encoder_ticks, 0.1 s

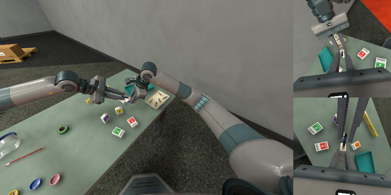R joints 62 16 -57 110 -117 95 -25, 581 61 143, 19 40 -90, 95 17 27, 21. L joints 80 57 -80 128 -100 47 152, 556 108 204, 32 -67 -68, -90 0 -43, 19. Torso joints 734. Camera 137 -4 611, 70 -5 -71, -7 -100 0
2755,2231,1396,3299,713,3124,1768,21,2954,2702,1135,3507,914,2582,3782,19,734

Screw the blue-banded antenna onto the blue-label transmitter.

2755,2231,1396,3299,714,3124,1768,1,2956,2700,1135,3505,917,2584,3778,19,734
